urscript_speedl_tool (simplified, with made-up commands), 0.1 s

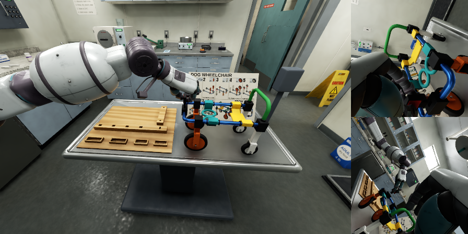R 556 210 230, -44 67 60, -81 -59 7, 46, tips 21 25 154, 29 91 154, 6 91 154. L 41 259 503, 10 77 63, -99 3 12, 8, tips 21 -43 153, 33 -71 155, 9 -71 155. Base. Head 3 36. Camera 512, 0 59 81, 100 0 0

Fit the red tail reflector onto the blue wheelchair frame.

right: speedl(in_tool([0.000, 0.000, 0.000, 0.00, 0.00, 0.00]), a=5)
right: rq_move(157)
right: set_thumb([0.000, 0.000, 0.000])
right: set_index([0.000, 0.000, 0.000])
right: set_middle([0.000, 0.000, 0.000])
left: speedl(in_tool([0.009, -0.004, 0.020, 0.12, 0.09, 0.13]), a=5)
left: rq_move(255)
left: set_thumb([0.000, 0.000, 0.000])
left: set_index([0.000, 0.000, 0.000])
left: set_middle([0.000, 0.000, 0.000])
set_base([0.000, 0.000, 0.00])
set_head([0.00, 0.00])
